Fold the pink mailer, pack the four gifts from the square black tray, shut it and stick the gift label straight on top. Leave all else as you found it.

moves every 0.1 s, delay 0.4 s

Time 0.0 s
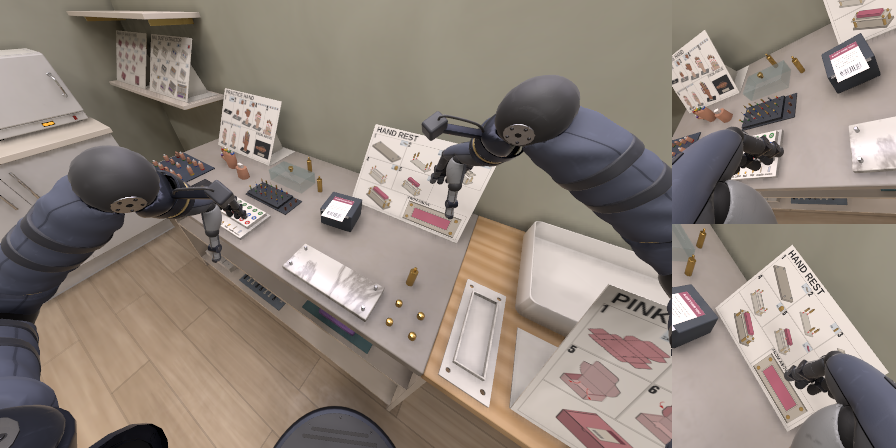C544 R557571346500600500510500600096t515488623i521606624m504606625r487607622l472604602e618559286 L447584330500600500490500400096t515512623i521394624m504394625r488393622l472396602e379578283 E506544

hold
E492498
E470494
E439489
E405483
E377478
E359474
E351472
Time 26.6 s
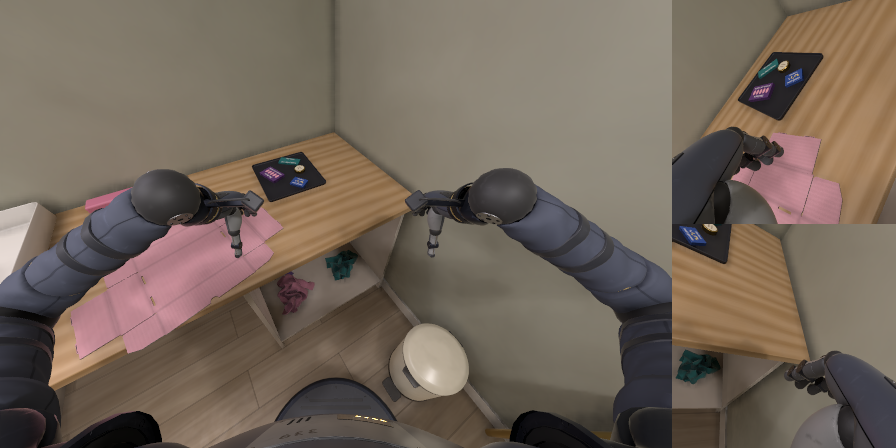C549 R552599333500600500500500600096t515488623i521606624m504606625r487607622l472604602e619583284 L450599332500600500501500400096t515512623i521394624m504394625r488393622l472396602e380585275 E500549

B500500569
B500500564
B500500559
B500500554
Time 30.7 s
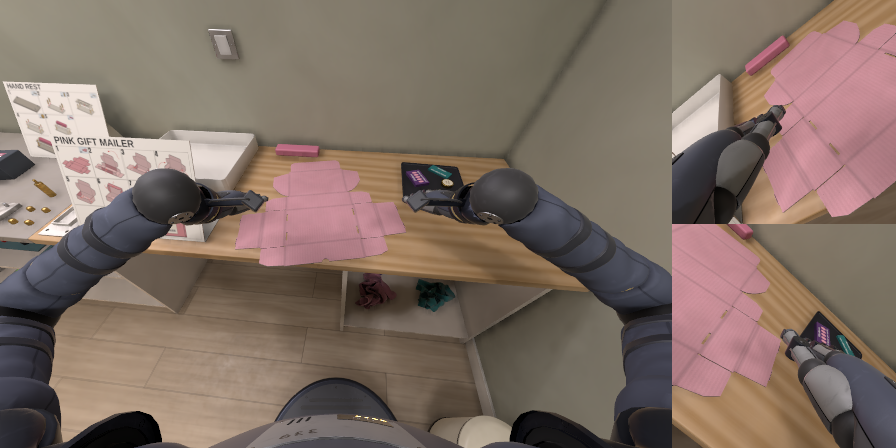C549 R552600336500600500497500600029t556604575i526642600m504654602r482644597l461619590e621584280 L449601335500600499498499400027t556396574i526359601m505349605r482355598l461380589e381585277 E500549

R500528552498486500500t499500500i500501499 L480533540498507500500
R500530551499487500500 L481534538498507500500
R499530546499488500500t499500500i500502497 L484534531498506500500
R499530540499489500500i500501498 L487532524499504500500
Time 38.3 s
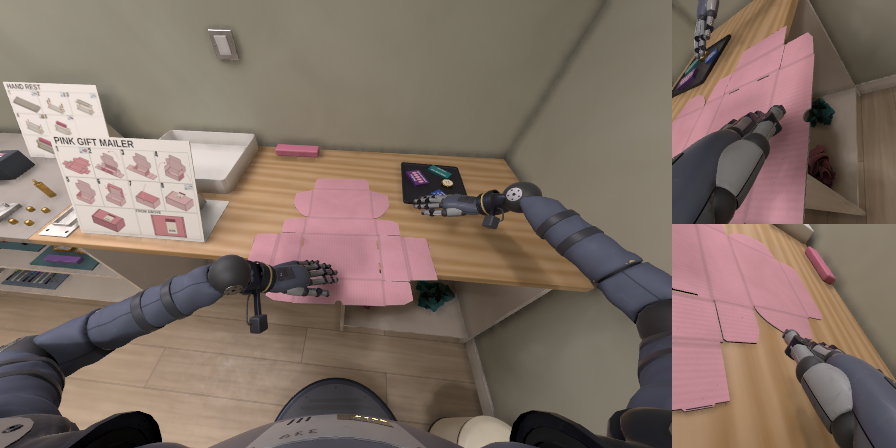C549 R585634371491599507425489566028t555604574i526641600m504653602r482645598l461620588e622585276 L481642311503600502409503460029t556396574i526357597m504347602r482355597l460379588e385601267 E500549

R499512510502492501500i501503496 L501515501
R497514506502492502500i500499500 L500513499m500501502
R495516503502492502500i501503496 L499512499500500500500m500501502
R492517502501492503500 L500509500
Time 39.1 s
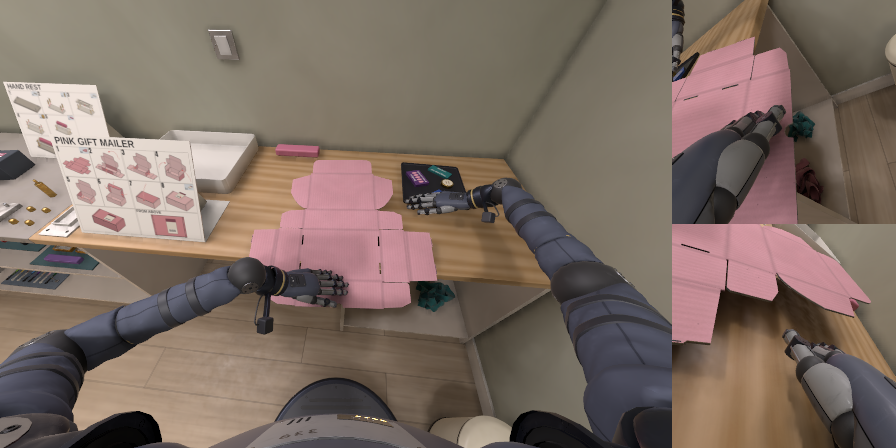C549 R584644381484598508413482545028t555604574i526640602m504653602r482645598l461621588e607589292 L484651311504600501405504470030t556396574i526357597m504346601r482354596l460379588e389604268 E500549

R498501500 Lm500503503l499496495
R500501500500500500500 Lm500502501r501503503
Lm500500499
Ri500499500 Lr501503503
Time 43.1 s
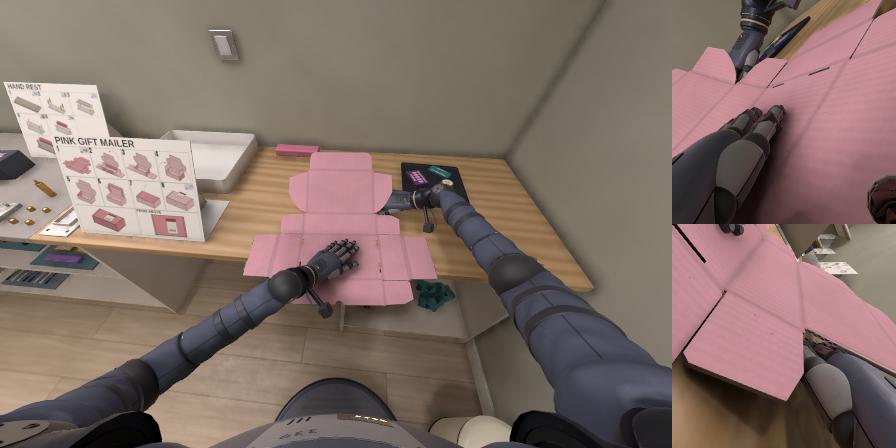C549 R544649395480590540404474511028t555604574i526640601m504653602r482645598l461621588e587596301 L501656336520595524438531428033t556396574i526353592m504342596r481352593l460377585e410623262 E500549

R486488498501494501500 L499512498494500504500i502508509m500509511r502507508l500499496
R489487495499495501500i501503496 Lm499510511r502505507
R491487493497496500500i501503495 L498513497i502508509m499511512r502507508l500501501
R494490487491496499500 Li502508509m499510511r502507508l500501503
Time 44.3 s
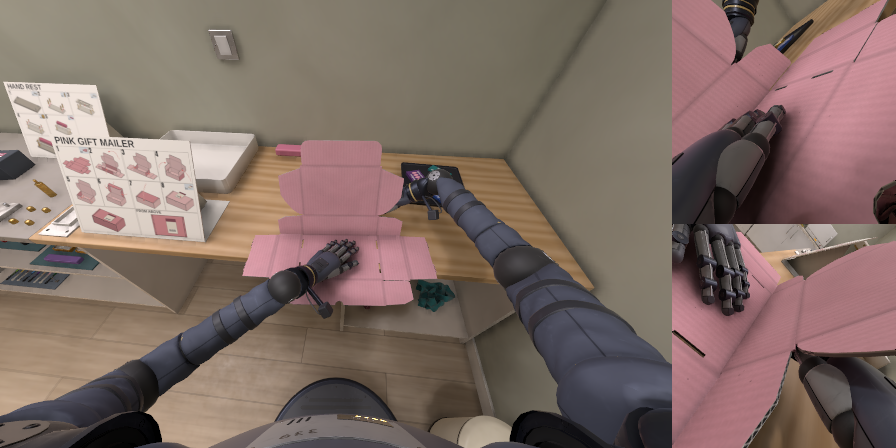C549 R537641380478597512402478501027t550605575i527643599m504653602r482645598l461621588e589592302 L502655336521594525439533428030t556396574i527356596m505345600r482355597l460377585e410623261 E500549

R498507485508498503500t508497500 Li501507507m499514513l500499498
R498510486508498505500l500499500 Lr501506506
R498511488507498505500 Li501508508m499514514
R498511491506498505500t509497499 Lm499514514l499498498
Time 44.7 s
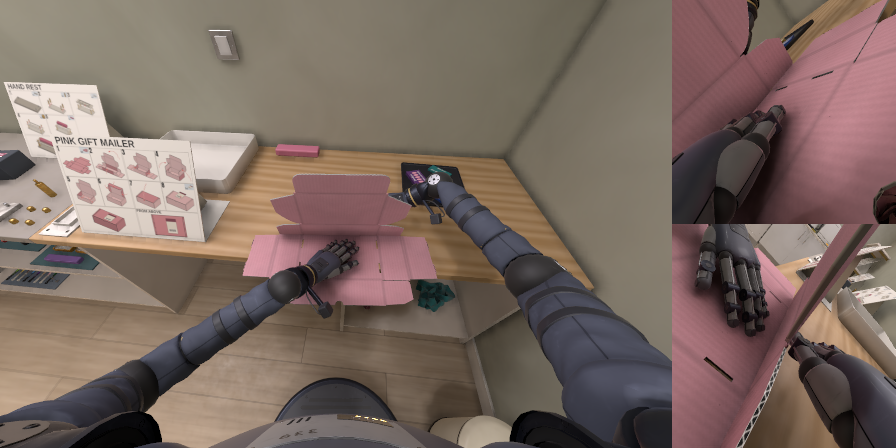C549 R536641373478597513402478496026t552605574i526640601m504653602r482645598l461621588e595594298 L502655336521594525439533428030t556396574i527356597m505346600r482355597l461378586e411623261 E500549

R498511493505498505500l499504495 Lr502506506
Ll499498497
R499506498t512495500 Ll500498498
R499501502499499497500 Ll500500499
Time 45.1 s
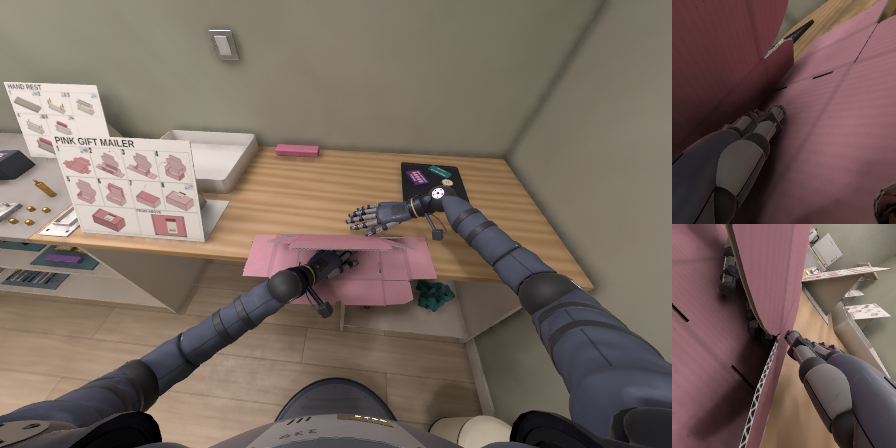C549 R535644369471593522404472492027t553605574i526640601m504653602r482645598l461618591e599599291 L502655336521594526439533428029t556396574i527357597m505346601r482355598l461378587e410623261 E500549

R500495507497500495500t514494500 Ll500501500
R502494512495500494500t512495500 Lm499515514l500501501
R505495517494500494500t509496500
R508498521492500494500t505498500
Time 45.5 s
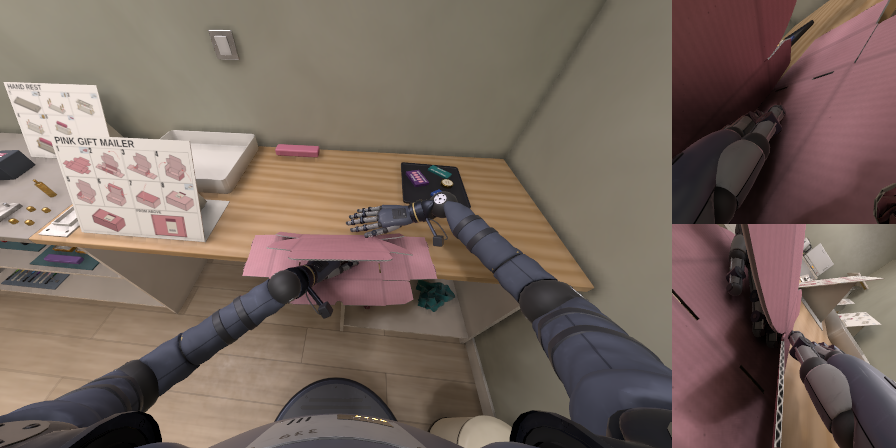C549 R535645369468592522405469492027t552605574i526640601m504653602r482645598l461620588e599600291 L502655336521594526439533428029t556396574i527357597m504346601r482356598l460376584e410623261 E500549

R511500523490501495500
R515503520491504496500
R520506516493508497500t502499500 Li501507507r501505505
R523509513495511498500t501499500 Li501507507m498515515
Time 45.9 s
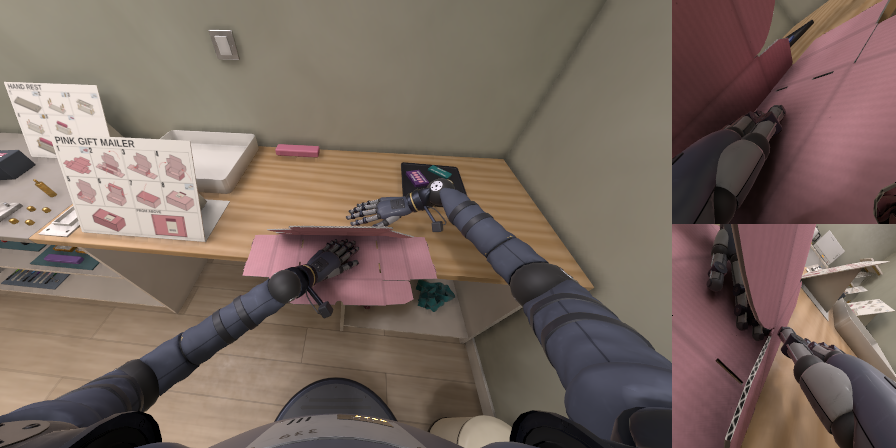C548 R537642375476596512403476495031t562601574i526640601m504653602r482645598l461621588e593594299 L502655336521594526439533428029t556396574i527357597m505346601r482356598l460377585e410623262 E500549

R521511512497512499500t500500501
R514509508498508500500t495502501
R506505504499503500500t493503500 Lm499514514r502505506
Rt493503500 Lm499514513
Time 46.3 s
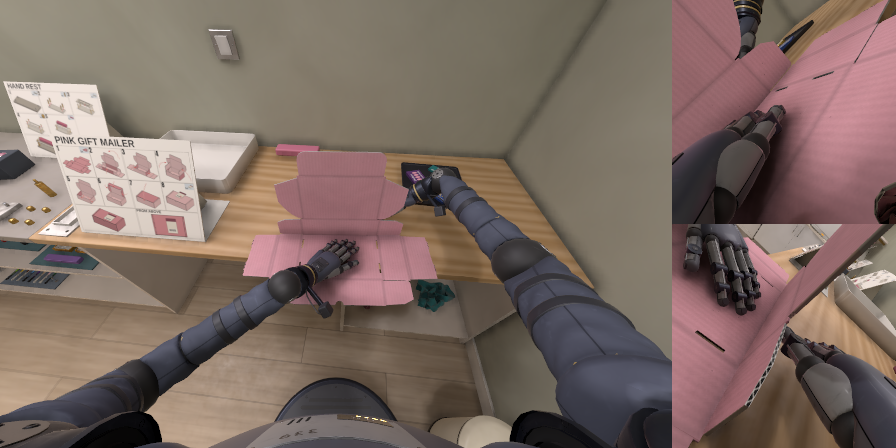C549 R545644381481598503402480508031t563601574i526641601m504653602r482645598l461621588e586589305 L502655336521594526439533428029t556396574i527357597m504346601r482356598l460377585e411623262 E500549

hold
Li502506507
Lm499516514r502505505
hold
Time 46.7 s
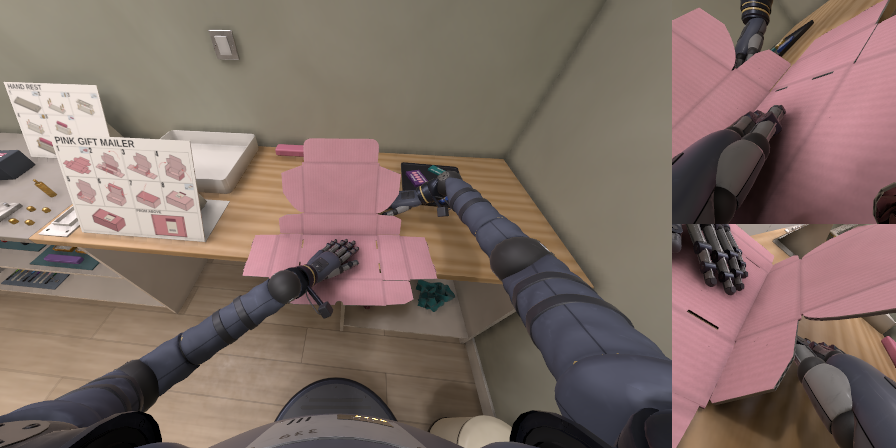C548 R548646383481598503403481515029t557603574i526641601m504653602r482645598l460621588e586589306 L502655336521594526439533428030t556396574i527357597m504346601r482355598l460377585e411623261 E500549

R500502503
Li501508507m498516515
Lr501504505
Li501507506
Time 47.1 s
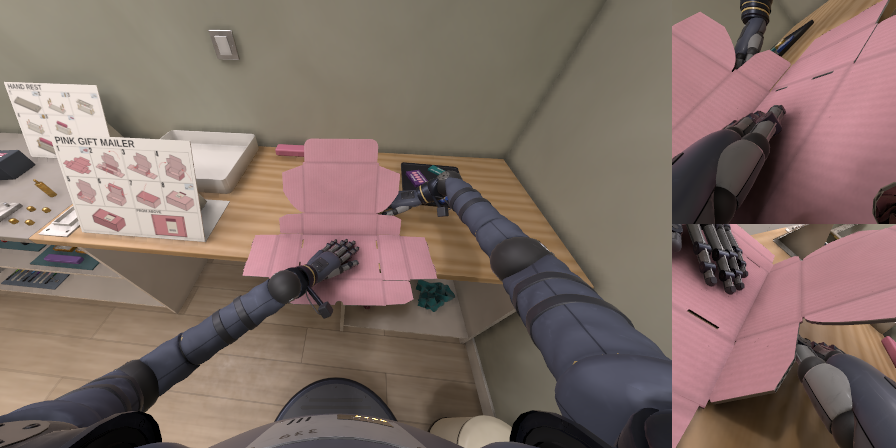C548 R548646383481598503403481515028t555604574i526641601m504653602r482645598l460621588e586589306 L502655336521594526439533428030t556396574i527356597m504346601r483355598l460377585e410623262 E500549

R500501501 Li501506506
R505500500500500499500 Li501507507r501503504
R521499496499498497500 Li501506507
R538497492499497496500 Li501507508m499517516r501504504
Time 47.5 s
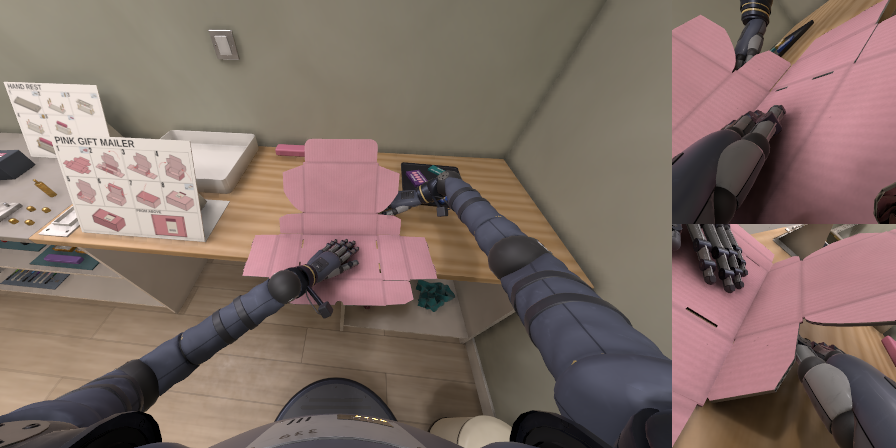C548 R548646384481598503403481515028t555604574i526641601m504653602r482645598l460621588e585588306 L502655336521594526439533428029t556396574i527357597m504346601r482355598l460377585e410623262 E500549

R547495488499496495500 Lr501505505
R545494485499496494500e528493489 Li501507507r501504504
R532493481499497494500t501500500e532496483
R517491477499498495500e535500477 Lm499517516r501504504
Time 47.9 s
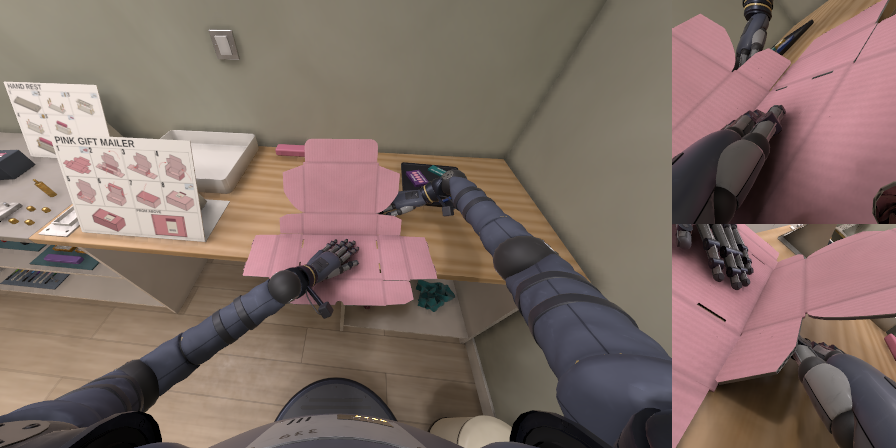C549 R557645382485599502402484513028t555604575i526641601m504653602r482645598l460621588e589587305 L502655336521594526439533428030t556396574i527356597m504346601r482355598l460377585e411623261 E500549

R505489473499499494500
R498487472499500494500t501500500i501503496 Lm499518516
R493487472499501495500i501503495
R489488472499502495500t499500500 Lr502504504
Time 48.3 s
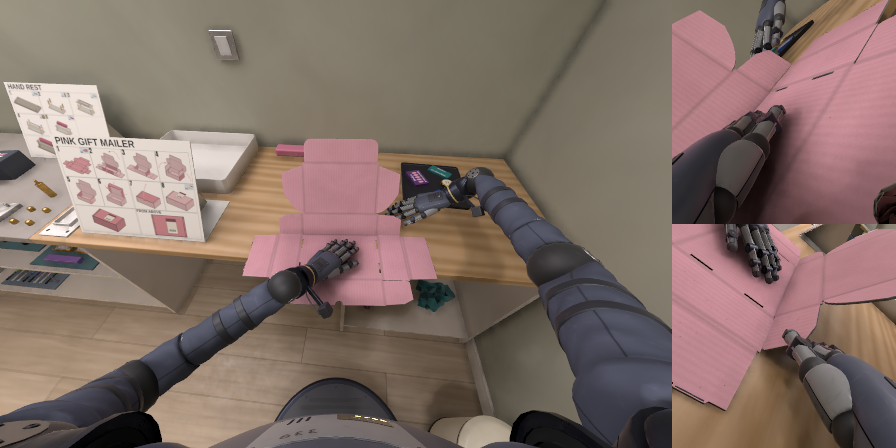C548 R571642373493600501401493508028t556604574i526641601m504653602r482645598l460621588e603586298 L502655336521594526439533428029t556396574i527357597m504346601r482355598l460377585e410623261 E500549

R485489472498505495500i502504494
R481491473498509496500i503504494 Li502506506
R477493475499513497500i503504493
R473495477499518498500i503504493
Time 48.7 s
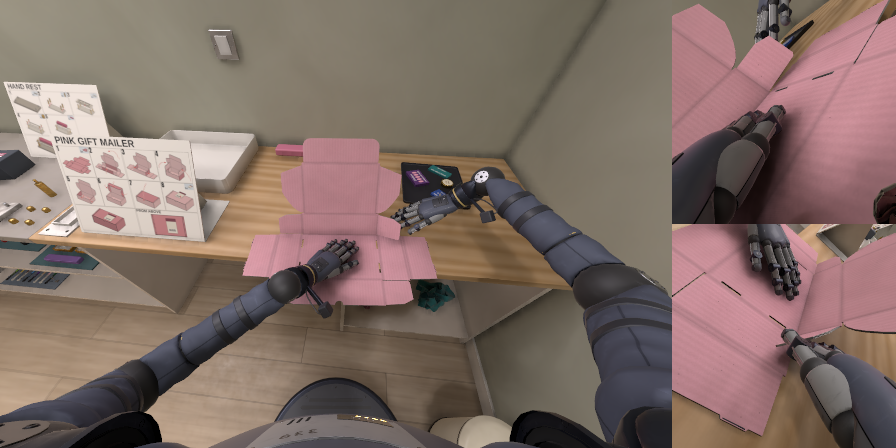C549 R569636361502600500401502510028t556604574i525641601m504653602r482645598l460621588e615585287 L502655336521594526439533428029t556396574i527357597m504346602r482356598l460377585e410623261 E500549

R468497479499524498500i500500499m501501499
R465499481498528498500m502502498 Lm499518516
R464501484498529499500
R465503490499528500500i500503496m502502498
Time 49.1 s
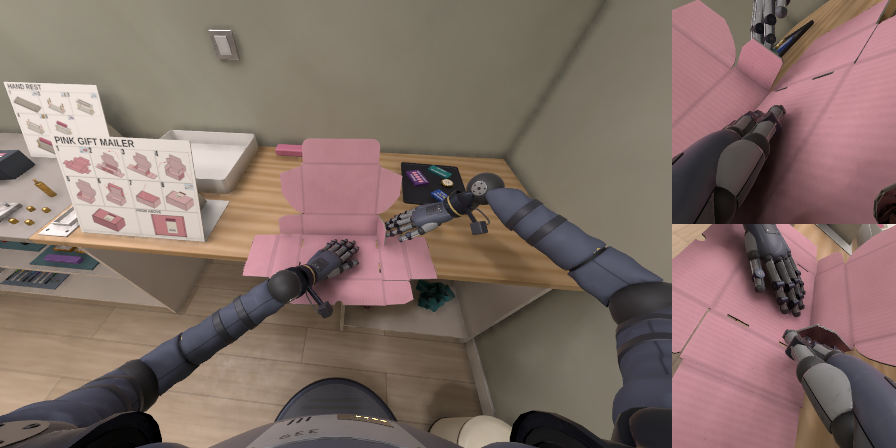C548 R562633351508600498404508526029t555604574i527642599m503652603r482645598l460621588e620584281 L502655336521594526439533428029t556396574i527357597m504346602r482356598l460377585e410623262 E500549

R464507496500526500500l500499500 Li501505506r501504504
R465509501500524500500m501501498
R471508503500519501500
R484504503500511500500l499504495 Lr501504505
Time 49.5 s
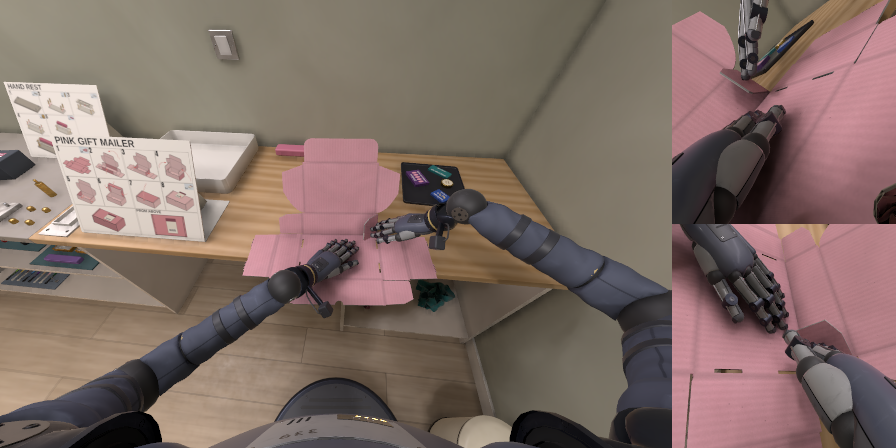C548 R546633342508599493425511566028t555604574i527640602m504654602r482645598l460621588e620586279 L502655336521594526439533428029t556396574i527357597m504346602r483356598l460377585e410623262 E500549

R508494500499498499500 Li502505505r501503504
R529484499498486498500i500499500m499500500 Li502504505r501504505
R544480503497480498500i500503496 Lr501504504
R550481509497480498500m499499501 Li501504504m499519517
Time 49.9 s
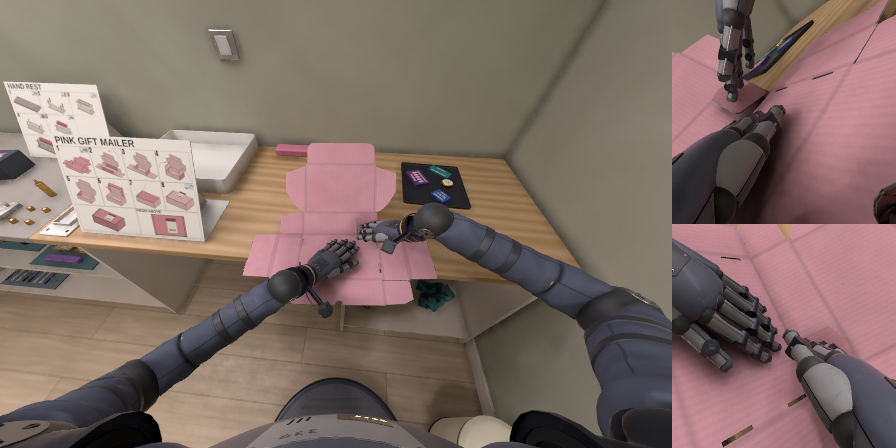C549 R534635342506599491446510584029t555604574i527641601m505654601r482645598l461619590e613593284 L502655336521594526439533428029t556396574i527357597m504346602r482356598l460377585e411623262 E500549

R551484515497482498500m500499501 Li501505505
R544489515497486498500
R525494510m500500501
R508499504i500499500 Li502504503r501503503
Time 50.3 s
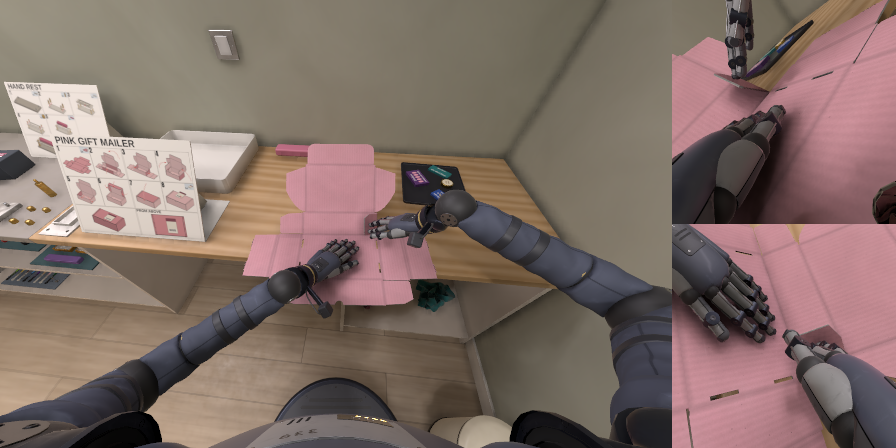C548 R550628343511599491428514568028t555604574i526640601m504654601r482645598l460620588e622583279 L502655336521594526439533428029t556396574i527356597m504346602r482356598l460377585e410623262 E500549

R501500502500500500500i500503496
Li502504503
Li502503502r501503504
Ri501503496 Li502503502
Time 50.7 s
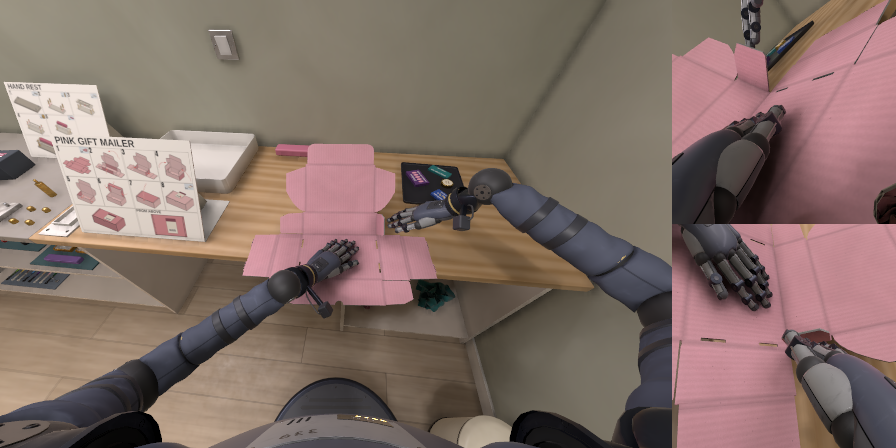C548 R562624346514599490420517558028t555604574i526640601m504654602r482645598l460621588e624580278 L502655336521594526439533428029t556396574i527357598m504347602r482356598l460377585e410623262 E500549

Rt506497501i500502498l500503497 Li502502501r501502503
Rt526476510i499501498m500498501r500499501 Li502501500
Rt529443527i497495504m500489506r502498502l502503497 Li502500498r501502502
Rt505412538i496492506m500483506r504491505l505502499 Li502500498m500518516r501503503
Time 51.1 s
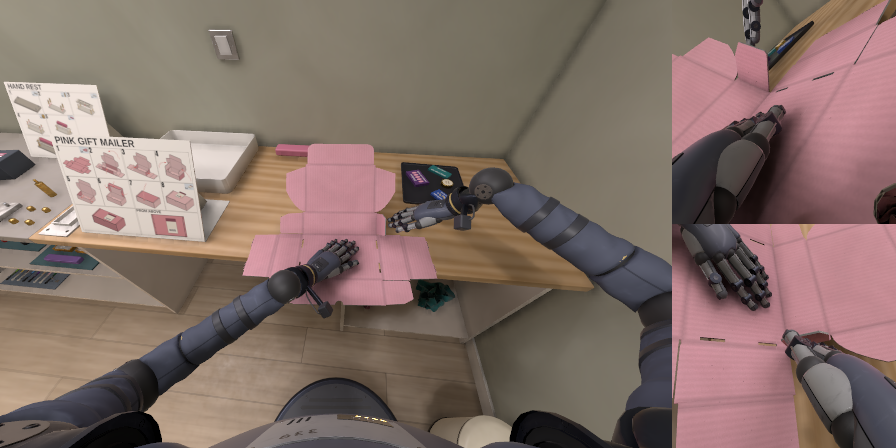C548 R562624347514599490420517558028t555604574i526641600m504654602r482645598l460621588e624579278 L502655336521594526439533428029t556396574i527357598m504347602r482356598l460377585e410623262 E500549

Rt461398530i496493505m499485503r504489505l507502498 Li502499497r501503503
Rt433412507i498493503r503493502l507501498 Li502499497r501502503
Rt447450495m500495499r501496501l504501499 Li502498495
Rt472475489m500496500r501497501 Li502498495m499519517r501502502
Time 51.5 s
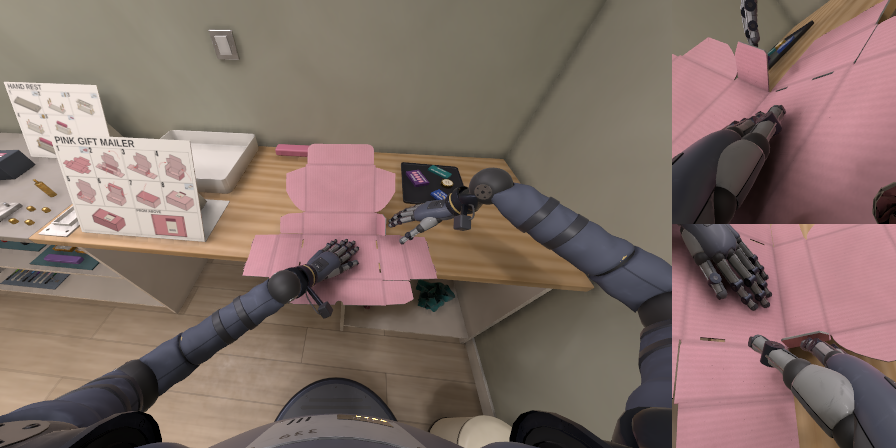C548 R562624346514599490420517558072t583553601i524637604m505642608r484641601l463624585e624579278 L502655336521594526439533428030t556396574i527356597m504346602r483355598l460377585e410623262 E500549

Rt491491492 Li502497494m499520517r501506506
Rt496497496i500499501m500497501r500498501l501499501 Li502497494r500503503
R500498501t498507506i500491508m500489508r500490508l503493508 L498511498i501497494m500520518r501507507
R500492501t499512509i500488510m500487510r500488510l503490510e501493502 L498504498i499499498r501502501
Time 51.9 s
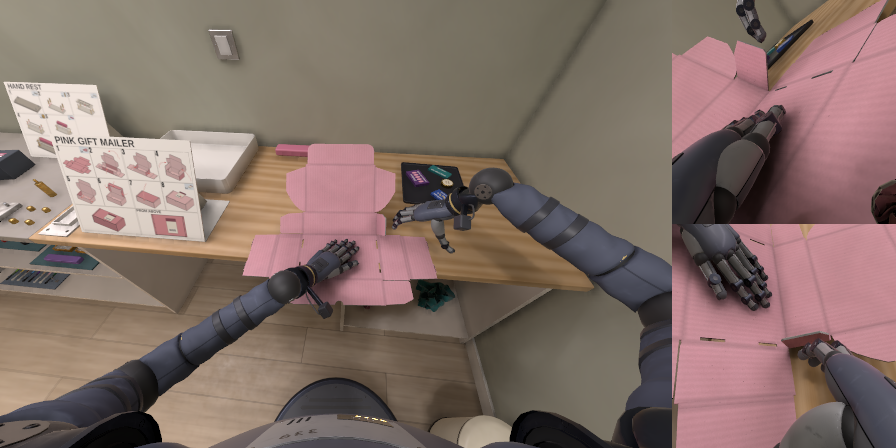C548 R562624346514599490420517558096t519468611i521630607m504632608r487632604l469625583e625579278 L502655336521594526439533428031t556396574i528355595m504345601r483354597l460377585e410623261 E500549

R500488502t500511508i500489509m500488509r500488509l502491509 L498497497i498500500m500520517r501502501
R500486501t500508505i500488508m500488508r500488508l501490508 L498491497i498500500m500518515r500500498
R493487500500497501500t500505503i500488508m500488507r500488507l500491508 L491485497495501503500i499499499r500499496
R484489499501493503500i500488507m500488506r500489506l500490508 L482480497496502502500r499496495
